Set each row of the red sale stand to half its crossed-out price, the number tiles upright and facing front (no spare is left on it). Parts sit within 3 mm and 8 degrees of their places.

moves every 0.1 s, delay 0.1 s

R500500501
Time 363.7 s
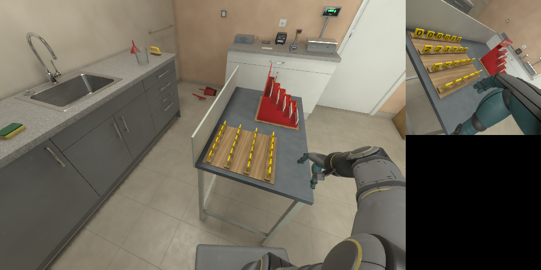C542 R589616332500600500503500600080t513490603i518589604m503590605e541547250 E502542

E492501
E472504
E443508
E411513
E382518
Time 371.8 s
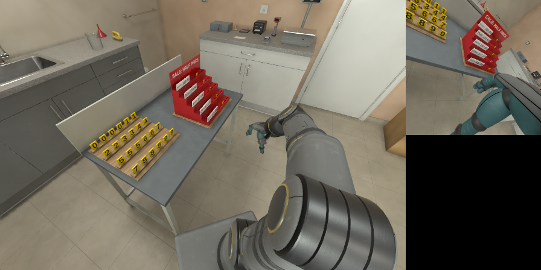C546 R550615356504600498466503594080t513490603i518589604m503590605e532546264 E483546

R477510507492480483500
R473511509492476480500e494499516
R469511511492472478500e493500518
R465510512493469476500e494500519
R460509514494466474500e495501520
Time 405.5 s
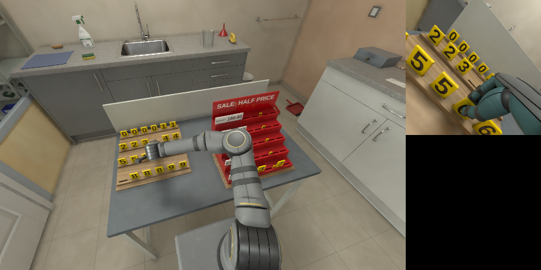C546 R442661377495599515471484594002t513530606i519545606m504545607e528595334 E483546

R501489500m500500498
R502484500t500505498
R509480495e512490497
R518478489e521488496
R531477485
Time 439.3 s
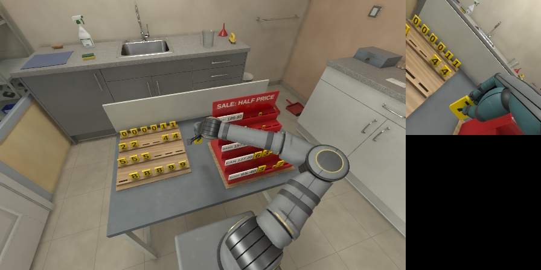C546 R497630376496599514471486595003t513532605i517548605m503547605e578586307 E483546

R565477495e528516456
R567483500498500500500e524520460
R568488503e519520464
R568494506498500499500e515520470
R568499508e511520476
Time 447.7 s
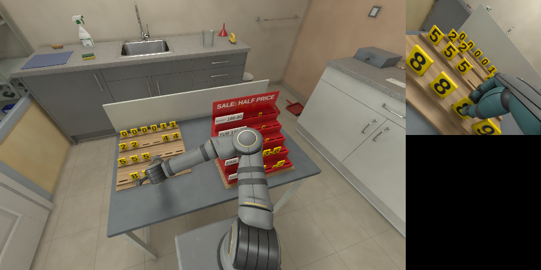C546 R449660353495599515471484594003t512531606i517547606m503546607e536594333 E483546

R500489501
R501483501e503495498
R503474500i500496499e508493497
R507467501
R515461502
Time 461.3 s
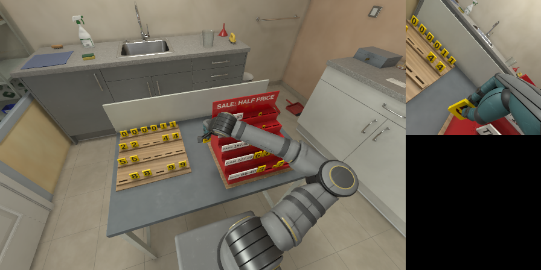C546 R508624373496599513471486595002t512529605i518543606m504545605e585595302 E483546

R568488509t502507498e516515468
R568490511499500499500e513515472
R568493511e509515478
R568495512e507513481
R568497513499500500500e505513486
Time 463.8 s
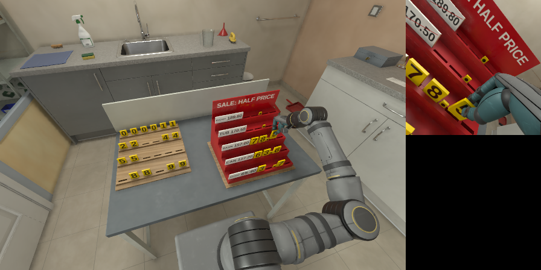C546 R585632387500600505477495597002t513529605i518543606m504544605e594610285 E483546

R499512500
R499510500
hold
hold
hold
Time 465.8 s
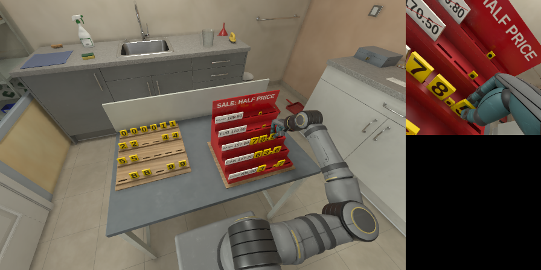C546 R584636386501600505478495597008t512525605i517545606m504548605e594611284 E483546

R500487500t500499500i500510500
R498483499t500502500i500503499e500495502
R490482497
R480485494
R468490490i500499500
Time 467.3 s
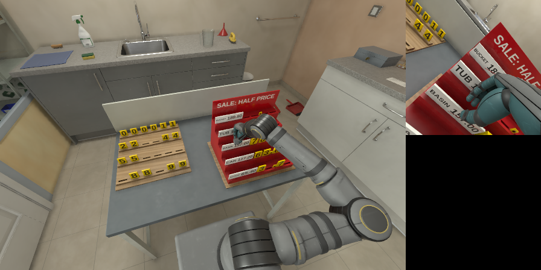C546 R535629370500600508476493597017t512524605i517554606m504554605e594603283 E483546

R434510482502498501500e489486530
R434512483e484485537
R434513484502498502500e479485541
R434514486e473486547
R434515487502499502500e467487549
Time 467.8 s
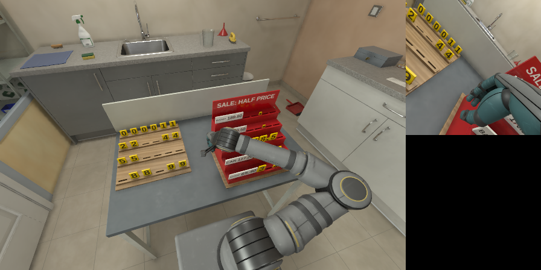C546 R506634362499599510474490596017t512524605i517554606m504554605e588596297 E483546

R434516487e458487551
R434517487502499501500e452490550
R434518488502498501500e446493547
R434518489e441497543
R435518489e437501538
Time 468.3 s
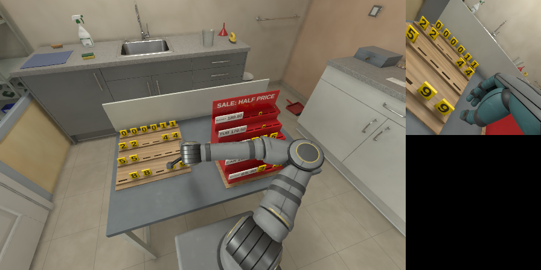C546 R478641357497599513473487595017t512524605i517554606m504554605e569591319 E483546

R436518489501499501500
R438518489502499501500
R441517490
R446516491501499501500e444510512
R451514492501499501500e451513508
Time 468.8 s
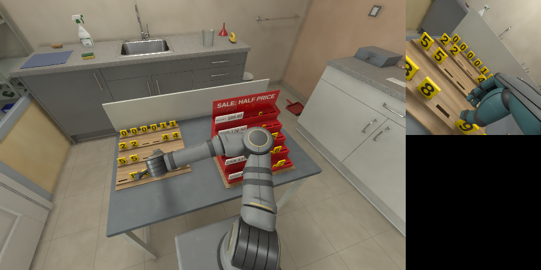C546 R451649352497599514472485595017t512524605i517554606m504554605e541592332 E483546

R460512493
R468509494
R481506496
hold
R498500500
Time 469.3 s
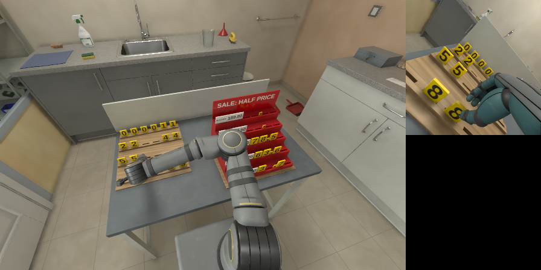C546 R436654349496599515472485595017t512524605i517554606m504554605e524596334 E483546

hold
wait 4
R502499501
hold
hold
hold
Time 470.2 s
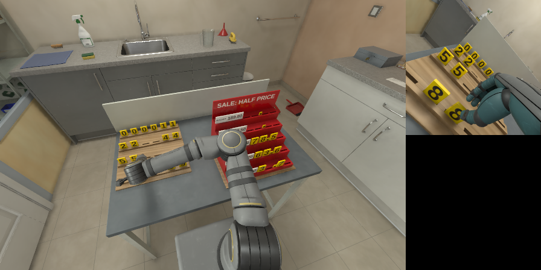C546 R436654350496599515471484595017t512524605i517554606m504554605e523596334 E483546

R500509499t500504500i500496500m499497500
R500518499500499501500t500506500i500494500m499495500
R500519499t500506500i500493500m500495500
R501513500t500506500i500493500m500495500
R501505500t500506500i500493500m500495500
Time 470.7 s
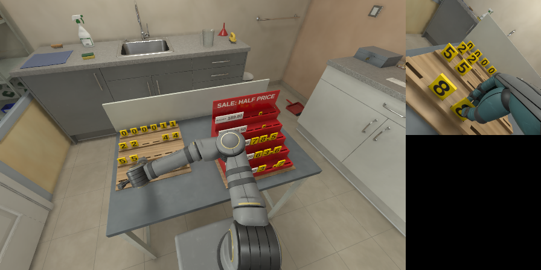C546 R435659349495599515471484594006t512530605i518548606m503549605e523598334 E483546

R501500500t500503500i500496500m500495500
R501497500t500503499m500498500
R500494501t501508497i500494498m500499499
R500489501t501509497
R502483501e503495499
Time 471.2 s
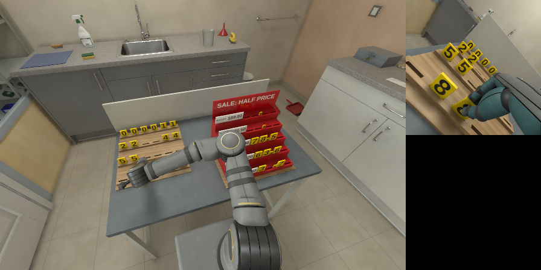C546 R435658349495599515471484594002t512531605i518545606m503546606e523598334 E483546

R512479503i499494498e514492499
R524476505t501507498e527490499
R538474508e542488497
R548473510
R556473512499500499500
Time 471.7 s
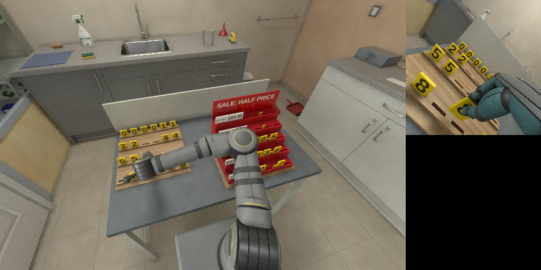C546 R444649351495599515471484594002t512531605i518545606m503547606e531594333 E483546

R560474514e563489482
R563475514e565494476
R564476515499501500500e564498470
R564477515e562502465
R564478516499501499500e558505461
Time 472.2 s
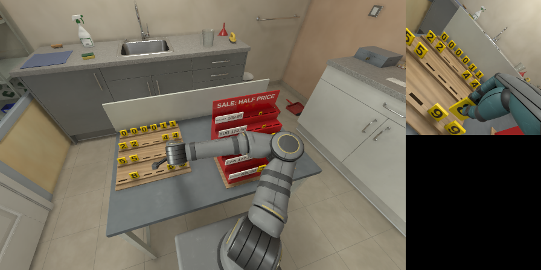C546 R470638357495599514471485594002t512531605i518545606m503547606e559590325 E483546

R565479516499500499500e552510458
R565480516498500499500
R565480517
R565481518
R565482519499500499500e527517461
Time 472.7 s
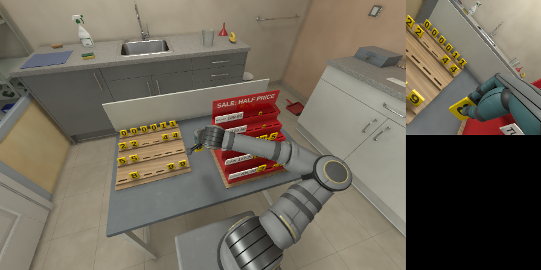C546 R498629364496599512471487595002t512531605i518545606m503547606e581594307 E483546

R565483519
R564484520499500499500
R564485522
R564486523499501499500e508512482
R564487525m501497499e505511489
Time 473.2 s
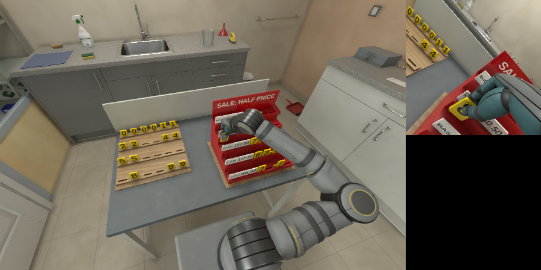C546 R527621373496599511471488595002t512531605i518545606m503547606e591600292 E483546

R561488526499500499500e503509495
R557489526499500499500e501504499
R550492526e498502507
R541494525
R526497524
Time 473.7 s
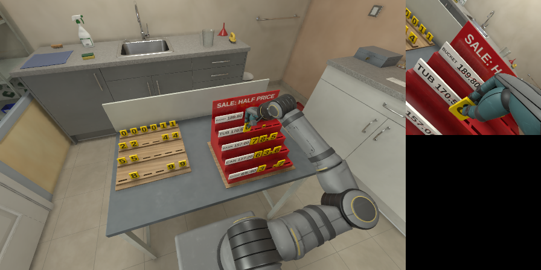C546 R552617384497600509471490595002t512531605i518545606m504547606e592603289 E483546

R513501521
R504506514
R501510507
hold
hold
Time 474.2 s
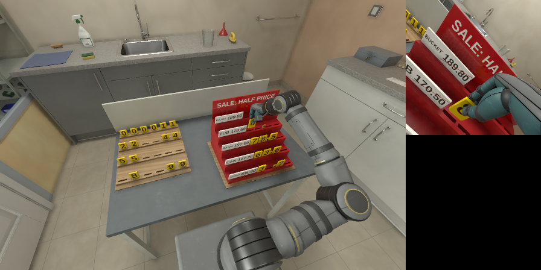C546 R557619391497600509471490595002t512531605i518545606m504547606e591604293 E483546

R499501500
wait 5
R499500501
hold
hold
Rt502507498m500497498
hold
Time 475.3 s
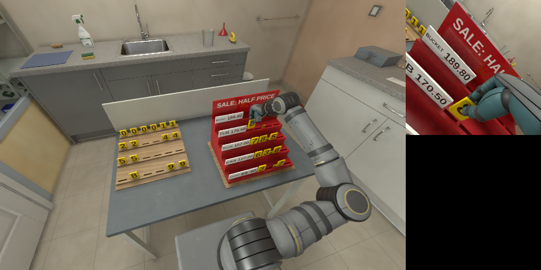C546 R556619391497600509471490595002t512531605i518545606m504547606e591604293 E483546

hold
R499505500500503500500
R499510500500506500500
R499513500
R500512500500503500500
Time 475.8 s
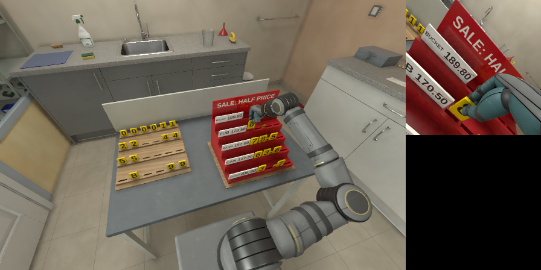C546 R556621391498600510474490596002t513531605i518545606m504546605e591604293 E483546

R500511501e501507499
R500511501e501508499
R499508500
R499504500
Rm500499499
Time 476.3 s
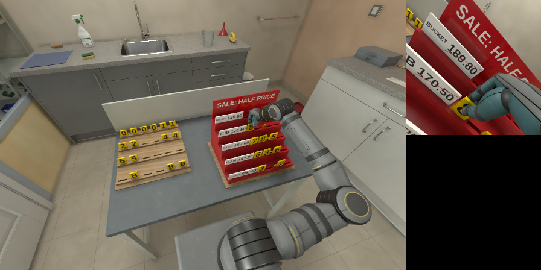C546 R556626391498600510476490597002t513531605i518545606m504546605e592606292 E483546

hold
hold
R500501500t501506499i500496499
Rt500502500i500498500m500499500
Rt500499500i499500500m500501500
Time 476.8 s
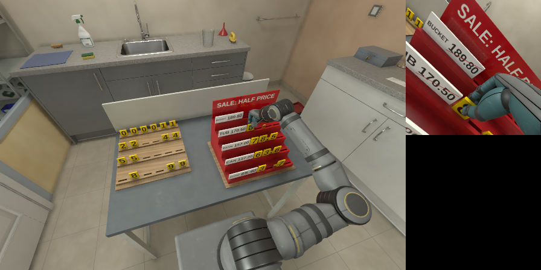C546 R556626391498600510476490597002t513531605i518545606m504547605e592606292 E483546

R500500501t500499500i500501500
R500499501t500499500i500504501m500502500
R500498500t501498499i500506501m500503500
R500496499t501495499i500508499m500506500
R500493499t500495499i500511499m500506500
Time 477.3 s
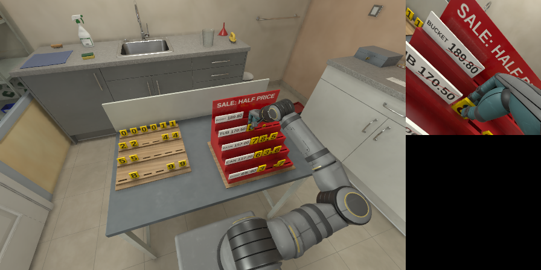C546 R556626391498600510476490597007t513529605i518547607m504549605e592606292 E483546

R500487499i500508499m500503500
R498483499t500499500i500503499
R489483497
R478486493e499493501
R466491489i500499500e498494504
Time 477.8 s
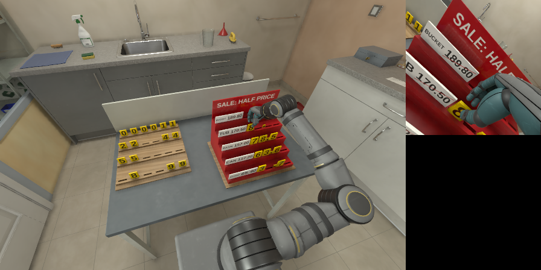C546 R556621390498600510476490597017t513524605i518555605m504554605e591603292 E483546

R456495486
R447498484
R442500483501499500500e494489510
R438503482e492490514
R435506482501499501500e489489519
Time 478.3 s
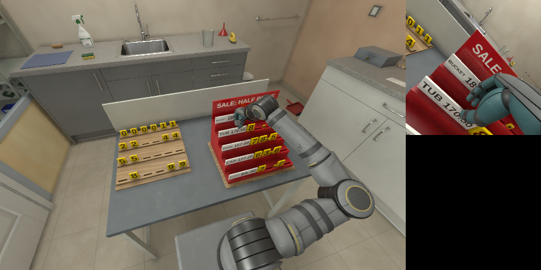C546 R537619384498599510476490597017t513524605i518554605m504553605e590600294 E483546

R434509483e485487524
R433512485501499501500e481486528
R433514488e477487532
R433516490e472487535
R434518491501499501500e466489537
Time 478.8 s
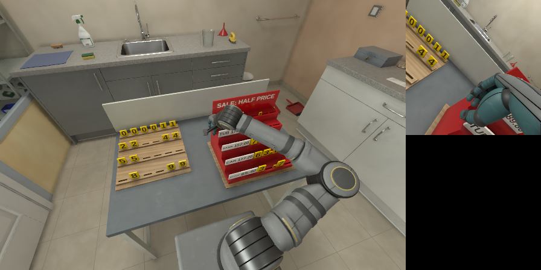C546 R508623377497599512475488596017t513524605i518554605m504553605e583594305 E483546

R434519492501498501500e462491537
R434519493e456493537
R434520494e452496536
R435521495501499501500e448499533
R435522496e445502530
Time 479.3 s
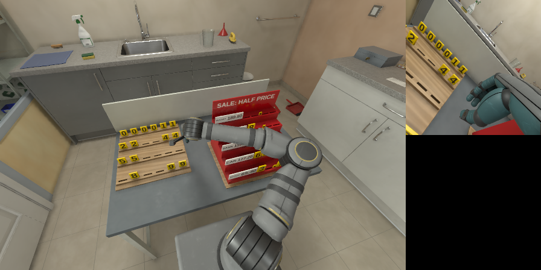C546 R479631373497599512474487596017t513524605i518554605m504553605e566590321 E483546

R435522496502499501500e443506526
R435522496e440509522
R435523496501499500500e439511517
R435523496501498500500e438514512
R437523497
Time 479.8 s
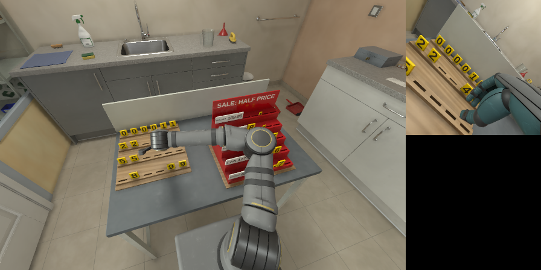C546 R450641371496599514473486595017t513524605i518554605m504553605e540592332 E483546

R439522497
R443520498
R447519498501499501500e447518493
R456516498e456516491
R465513498e466515491
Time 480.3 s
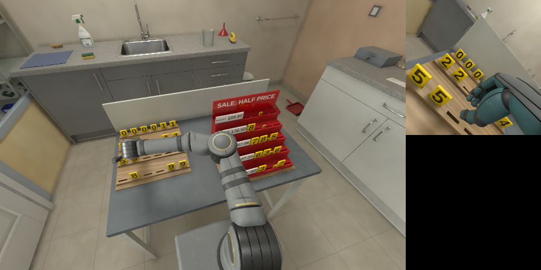C546 R424650370496599514471485595017t513524605i518554605m504553605e514598332 E483546

R479508499
hold
hold
R501499501
hold
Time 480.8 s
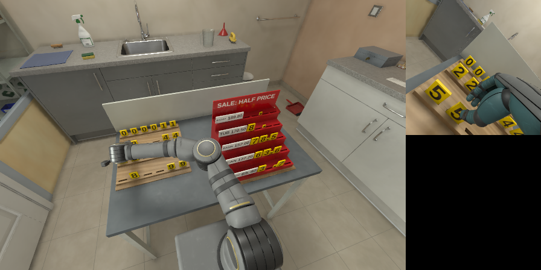C546 R415654369496599515471484594017t513524605i518554605m504553605e505602330 E483546

R501500501t500504500i500497500m500498501
R502508501t500506500i500494500m500496501
R503516502m500495500
R503517501t500506500i500494500m500494500
R502512501t500505500i500494500m500494500
Rt500505500i500494500m500495500
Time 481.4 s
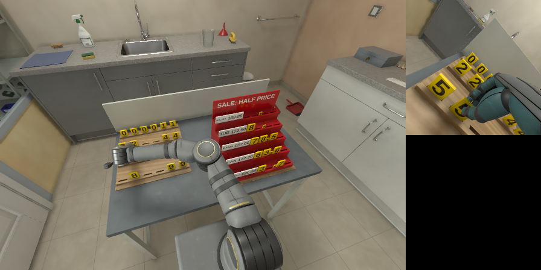C546 R415658369496599515471484594004t513531605i518548606m504548606e505604330 E483546

R501500500t500503499i500497499m500499499
R501498500t500506497i500496497m500499498
R501495500
R501489501i500498498
R502483501
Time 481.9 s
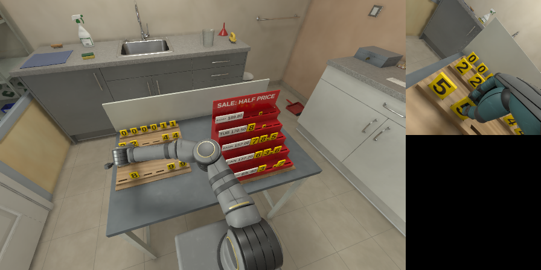C546 R415658369496599515471484594002t513531604i518546605m504547605e505604330 E483546

R511478501
R521475502e522487506
R534474504e535487509
R544473505t501505499i499496498
R552472506
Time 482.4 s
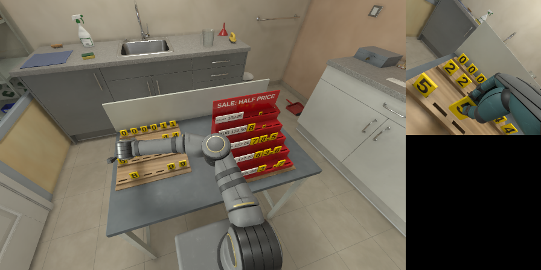C546 R423649370495599515471484594002t513532604i518547606m504547605e512599332 E483546

R557471506499501500500e555481502
R561471506e557484498
R563472507e560486493
R564473507499500499500e560487488
R564473507e559488483
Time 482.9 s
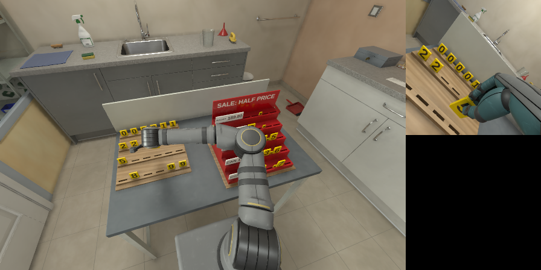C546 R448636373495599515472485595002t513532604i518547605m504547605e536592332 E483546

R565474508e557493480
R565474508499500499500
R565475508
R565476508498500499500e549501470
R566477509e545505469
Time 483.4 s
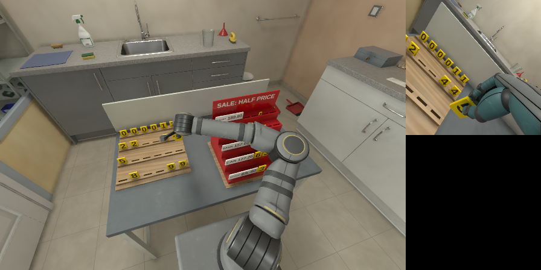C546 R476625376496599514471486595002t513532604i518547605m504547605e561588324 E483546

R566477509e541509469
R566478510e536509469
R565479510499500500500e532510469
R565481511e526509471
R566483512498500499500e523511473
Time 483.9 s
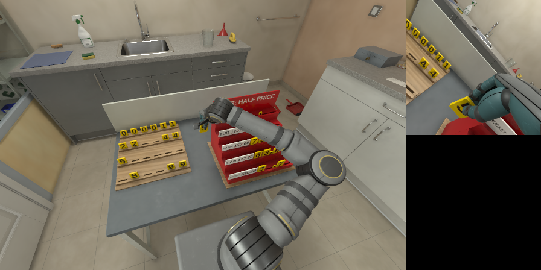C546 R504616381496599512471487595002t513532604i518547605m504547605e578592310 E483546

R567485513e519512476
R567487514e515512480
R567489514e513512482
R567491515499501500500e510509485
R565493515e507508490
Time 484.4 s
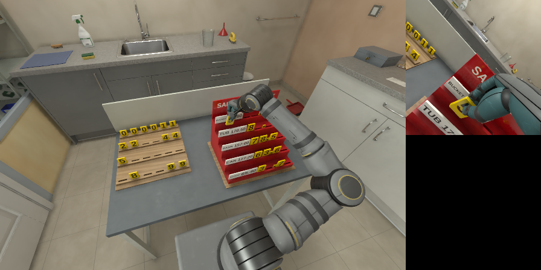C546 R534610386496599510471489595002t513532604i518547605m504547605e587597300 E483546

R563496515e505508493
R559499514499500499500e503508496
R553503512e502506497
R545508510e502508498
R535513508e502510499
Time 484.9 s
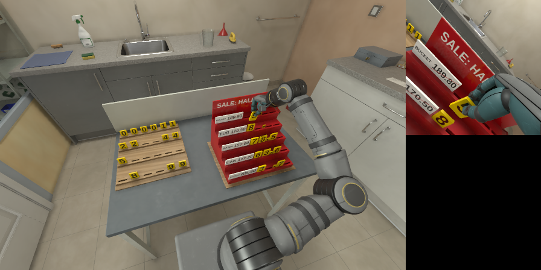C546 R560609392496600509471490595002t513532604i518547605m504547605e589601297 E483546

R522519505
R511523502
R504522501
R500517500
R499510500
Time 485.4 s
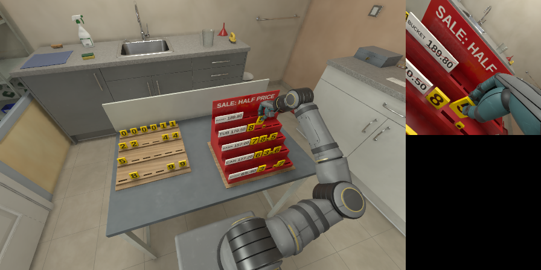C546 R567618394497600509471491595002t513532604i518547605m504547605e590605295 E483546

hold
hold
hold
R499505502497500494500
R498510502494500490500
R498513502494500491500
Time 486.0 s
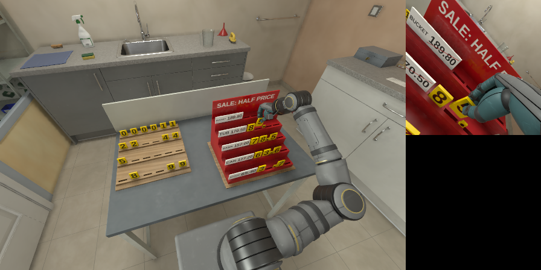C546 R567620394498600508471492595002t513532604i518547605m504547605e590606295 E483546

R498512501
R499512501
R499511500
R500508500
hold
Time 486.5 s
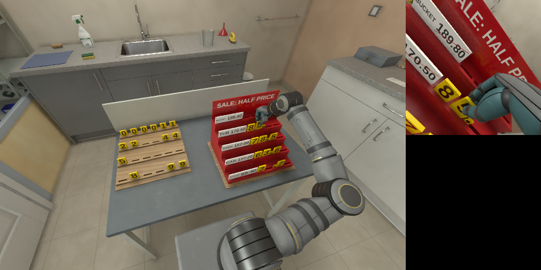C546 R567625394506600503471499596002t513532604i518547605m504547605e590605296 E483546

hold
hold
Rt500504499i500498500
R500500501t500501500i500499500m500499500
Rt500499500i500500499m500501500
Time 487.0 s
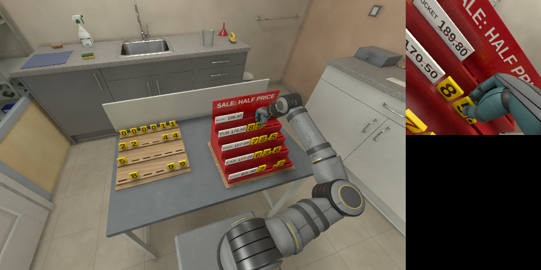C546 R567626394506600503471499596003t513532605i518547605m504547605e590605296 E483546

Rt500499500i500501500m500502500
R499499500t500498500i500502500m500503500
R499498499t500498500i500503500m500503500
R500496499t500495500i500505500m500505500e500501500
R500493499e499499502
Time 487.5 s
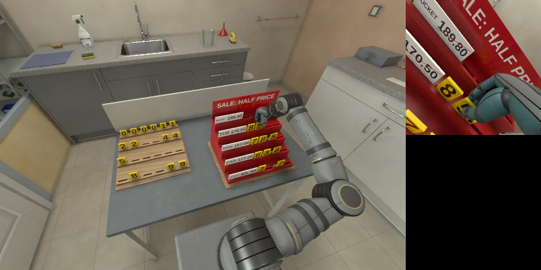C546 R567626394506600503471499596008t513529605i518549605m504550605e590605296 E483546

R500488499e499496502
R498483499i500502500e498493503
R489482496e498490503
R478486493e499492500
R465489489e500493497
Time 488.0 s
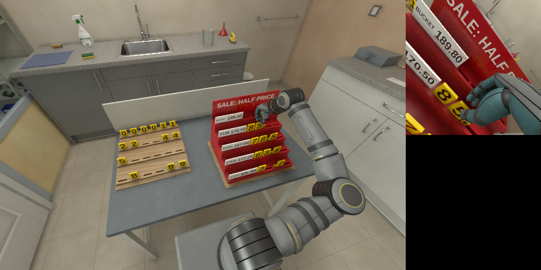C546 R565620393506600503471499596016t513525605i518554605m504554605e589603297 E483546

R455493486501500500500e500494498
R447496483501500501500e500495498
R441499481502500501500e498494502
R437502480502500502500e496492505
R435504480502500502500e494492509
